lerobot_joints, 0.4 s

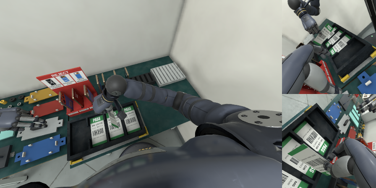R joints 39 10 -60 117 45 -90 -19, 364 79 172, 19 -11 -98, -6 99 -12, 0, tips 16 43 123, 17 53 125, 7 45 63, -10 43 56, -22 41 51. L joints 55 89 -70 97 136 -77 -102, 366 400 211, 1 -18 -98, 12 98 -17, 90, tips 15 6 124, 24 -100 125, 6 -99 125, -10 -40 66, -22 -39 60. Torso joints 778. Base. Camera 116 -20 674, 50 -15 -85, -29 -96 0
{"right_j1.pos": 38.7, "right_j2.pos": 10.3, "right_j3.pos": -59.8, "right_j4.pos": 116.7, "right_j5.pos": 44.6, "right_j6.pos": -89.8, "right_j7.pos": -18.5, "right_grip.pos": 0, "right_thumb_x.pos": 16.2, "right_thumb_y.pos": 42.5, "right_thumb_z.pos": 123.0, "right_index_x.pos": 17.2, "right_index_y.pos": 53.4, "right_index_z.pos": 125.1, "right_middle_x.pos": 6.6, "right_middle_y.pos": 45.1, "right_middle_z.pos": 62.6, "right_ring_x.pos": -10.3, "right_ring_y.pos": 43.0, "right_ring_z.pos": 56.2, "right_little_x.pos": -21.8, "right_little_y.pos": 41.3, "right_little_z.pos": 51.1, "left_j1.pos": 54.6, "left_j2.pos": 89.2, "left_j3.pos": -70.3, "left_j4.pos": 96.8, "left_j5.pos": 136.1, "left_j6.pos": -77.4, "left_j7.pos": -102.2, "left_grip.pos": 94, "left_thumb_x.pos": 14.8, "left_thumb_y.pos": 5.5, "left_thumb_z.pos": 124.3, "left_index_x.pos": 23.9, "left_index_y.pos": -99.5, "left_index_z.pos": 125.1, "left_middle_x.pos": 6.0, "left_middle_y.pos": -99.4, "left_middle_z.pos": 125.1, "left_ring_x.pos": -10.1, "left_ring_y.pos": -39.9, "left_ring_z.pos": 66.1, "left_little_x.pos": -21.6, "left_little_y.pos": -39.3, "left_little_z.pos": 59.9, "t1.pos": 778.1, "forward.pos": 0.0, "left.pos": 0.0, "turn_left.pos": 0.0}

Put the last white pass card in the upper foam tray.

{"right_j1.pos": 38.8, "right_j2.pos": -2.4, "right_j3.pos": -70.1, "right_j4.pos": 109.2, "right_j5.pos": 32.2, "right_j6.pos": -81.8, "right_j7.pos": -11.1, "right_grip.pos": 0, "right_thumb_x.pos": 18.5, "right_thumb_y.pos": 49.6, "right_thumb_z.pos": 120.4, "right_index_x.pos": 18.4, "right_index_y.pos": 43.7, "right_index_z.pos": 121.4, "right_middle_x.pos": 6.6, "right_middle_y.pos": 45.1, "right_middle_z.pos": 62.5, "right_ring_x.pos": -10.7, "right_ring_y.pos": 42.4, "right_ring_z.pos": 55.9, "right_little_x.pos": -21.4, "right_little_y.pos": 41.3, "right_little_z.pos": 51.0, "left_j1.pos": 54.6, "left_j2.pos": 89.1, "left_j3.pos": -70.3, "left_j4.pos": 96.7, "left_j5.pos": 136.1, "left_j6.pos": -77.4, "left_j7.pos": -102.1, "left_grip.pos": 94, "left_thumb_x.pos": 15.0, "left_thumb_y.pos": 5.8, "left_thumb_z.pos": 123.8, "left_index_x.pos": 23.8, "left_index_y.pos": -99.4, "left_index_z.pos": 125.1, "left_middle_x.pos": 5.9, "left_middle_y.pos": -99.3, "left_middle_z.pos": 125.1, "left_ring_x.pos": -10.1, "left_ring_y.pos": -39.8, "left_ring_z.pos": 66.0, "left_little_x.pos": -21.4, "left_little_y.pos": -39.3, "left_little_z.pos": 60.0, "t1.pos": 778.1, "forward.pos": 0.0, "left.pos": 0.0, "turn_left.pos": 0.0}
